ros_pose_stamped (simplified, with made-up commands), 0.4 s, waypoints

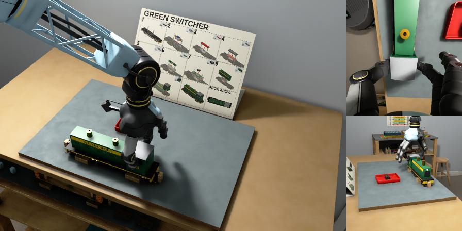R 452 -578 103, 0 -1 -100, 92 -40 0, 56, tips 0 -42 176, 30 94 176, 0 37 178, -30 94 176. Camera -246 -617 857, 75 -5 -66, -2 -100 5
pose: {position: {x: 0.4518, y: -0.5776, z: 0.1031}, orientation: {x: 0.836, y: 0.548, z: -0.003, w: 0.003}}
gripper: {position: 0.0558}
thumb: {thumb_x: 0.0000, thumb_y: -0.0424, thumb_z: 0.1758}
index: {index_x: 0.0303, index_y: 0.0941, index_z: 0.1764}
middle: {middle_x: 0.0000, middle_y: 0.0367, middle_z: 0.1781}
ring: {ring_x: -0.0303, ring_y: 0.0941, ring_z: 0.1760}

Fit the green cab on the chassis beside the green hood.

pose: {position: {x: 0.4518, y: -0.5778, z: 0.1160}, orientation: {x: 0.836, y: 0.548, z: -0.003, w: 0.003}}
gripper: {position: 0.0725}
thumb: {thumb_x: 0.0000, thumb_y: -0.0530, thumb_z: 0.1758}
index: {index_x: 0.0303, index_y: 0.1093, index_z: 0.1683}
middle: {middle_x: 0.0000, middle_y: 0.0474, middle_z: 0.1781}
ring: {ring_x: -0.0303, ring_y: 0.1083, ring_z: 0.1689}
